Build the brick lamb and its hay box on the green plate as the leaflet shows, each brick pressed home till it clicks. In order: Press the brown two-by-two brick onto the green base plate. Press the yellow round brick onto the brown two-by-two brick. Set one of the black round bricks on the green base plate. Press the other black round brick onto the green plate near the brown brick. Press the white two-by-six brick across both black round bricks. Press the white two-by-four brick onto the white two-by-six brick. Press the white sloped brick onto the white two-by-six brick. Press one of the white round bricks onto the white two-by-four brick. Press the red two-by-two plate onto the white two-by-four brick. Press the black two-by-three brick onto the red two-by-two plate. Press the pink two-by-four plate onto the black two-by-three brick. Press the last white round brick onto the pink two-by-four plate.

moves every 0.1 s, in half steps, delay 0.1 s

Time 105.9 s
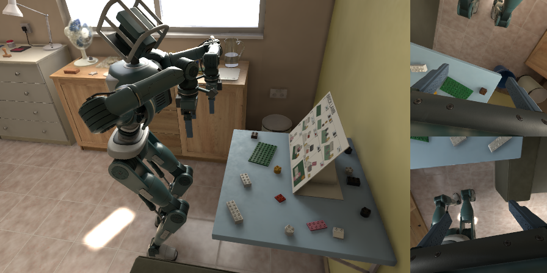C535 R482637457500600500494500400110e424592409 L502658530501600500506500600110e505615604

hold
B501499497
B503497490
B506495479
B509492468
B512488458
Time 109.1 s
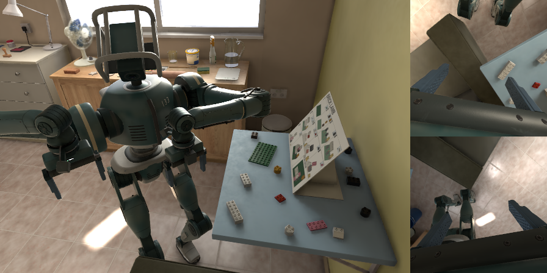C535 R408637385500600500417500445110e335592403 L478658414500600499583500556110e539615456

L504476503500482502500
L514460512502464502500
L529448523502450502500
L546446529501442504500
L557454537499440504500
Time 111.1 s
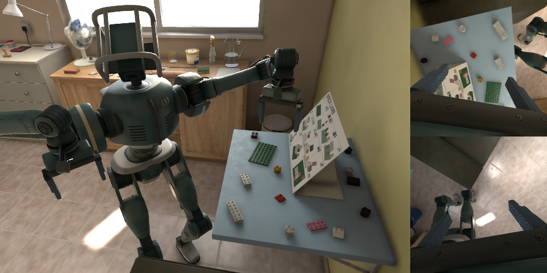C535 R408637385500600500417500445110e335592403 L557627439500599486415507553110e558609513

L611480517496438497500
L610480521494438497500
L609482525497438495500
L607482531497440495500
L601480538497438495500e497486493
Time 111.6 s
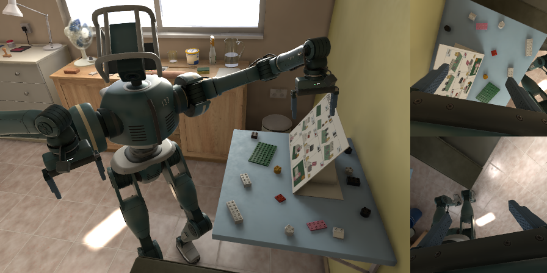C535 R408637385500600500417500445110e335592403 L586622445510598485400509499110e558608514

L597480550497438495500e494482499
L592480561499440494500
L586480570499440494500
L579482577499438494500
L572482582499438494500
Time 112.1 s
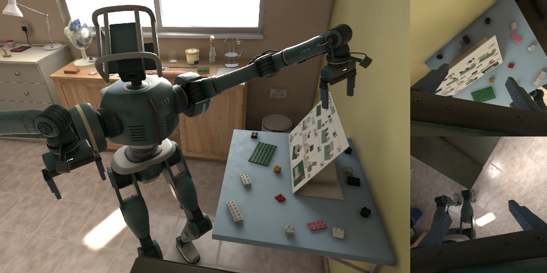C535 R408637385500600500417500445110e335592403 L611617461520598491417512446110e557604513

L562484583499440494500
L546488570501444494500
L530492553501450494500
L517494531501462496500
L508498513502476498500
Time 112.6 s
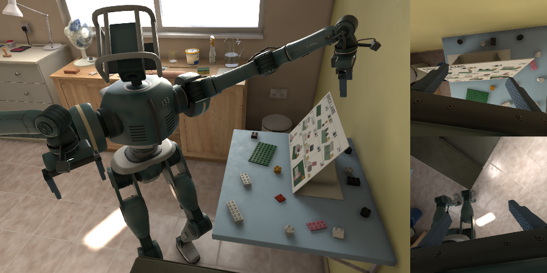C535 R408637385500600500417500445110e335592403 L623614480526597501455514412110e556602513

L502500502502490498500
hold
hold
L500500500500500500500
L500502500500500500460
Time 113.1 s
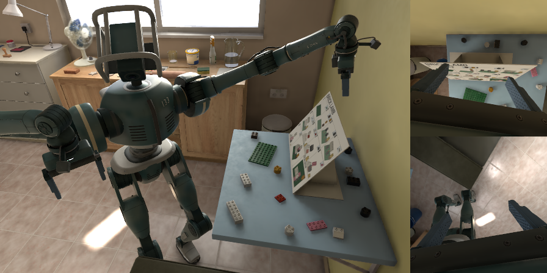C535 R408637385500600500417500445110e335592403 L624614481527596504461515409110e556601513

L503512509499498504460
L505526519499498508460
L506552539500496510460
L505574556500496510460
L502588565501496508467
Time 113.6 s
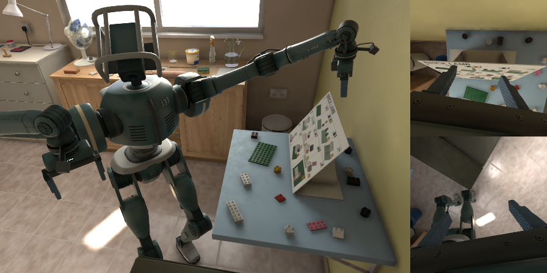C535 R408637385500600500417500445110e335592403 L625621486521598505463513408076e557604515

L494590566501496508500
L482588566501496508500
L472584564499498506500
L456582562499498506500
L442576560499498506500
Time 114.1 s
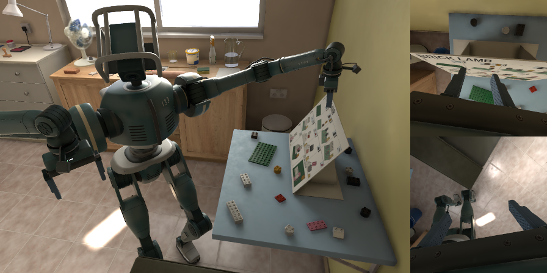C535 R408637385500600500417500445110e335592403 L621645503515599505464511407047e556619536

L432570556499498506500
L425564551499498506500
L420562548501498506500e447556569
L418562548501498508500e443548564
L418562546499496508500e435530565
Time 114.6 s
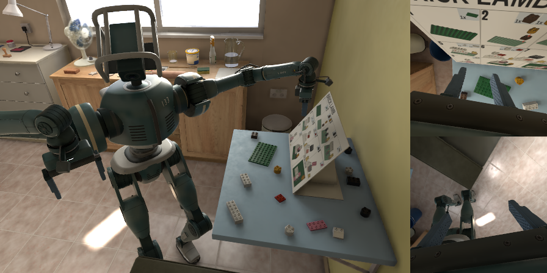C535 R408637385500600500417500445110e335592403 L602663517510599506466509406047e544634558

L420562548501496508500e429506566
L420560548501496508500e426494561
L418562548498496510500e420476560
L420562546498496510500e421474552
L422562548500496510500e425490541
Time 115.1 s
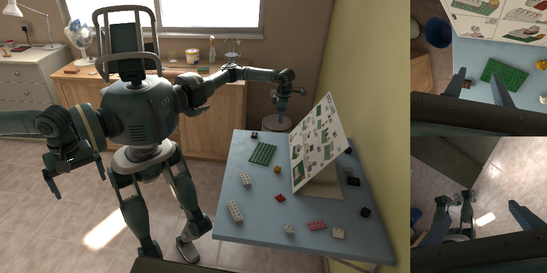C535 R408637385500600500417500445110e335592403 L581680530503600505469506405047e524636574

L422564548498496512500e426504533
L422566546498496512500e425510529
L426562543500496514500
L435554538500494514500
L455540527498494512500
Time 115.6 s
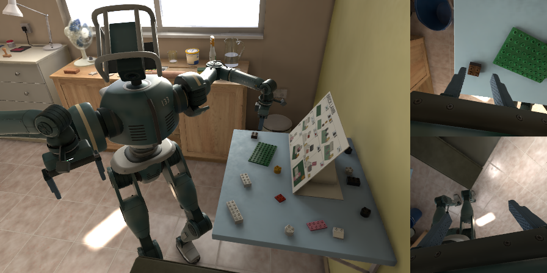C535 R408637385500600500417500445110e335592403 L561696542492600505472502404047e505636583

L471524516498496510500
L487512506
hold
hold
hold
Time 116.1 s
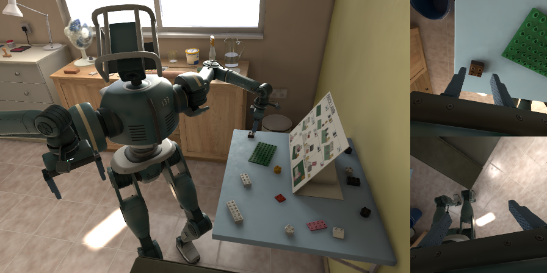C535 R408637385500600500417500445110e335592402 L555701545486599504474500403047e500635584

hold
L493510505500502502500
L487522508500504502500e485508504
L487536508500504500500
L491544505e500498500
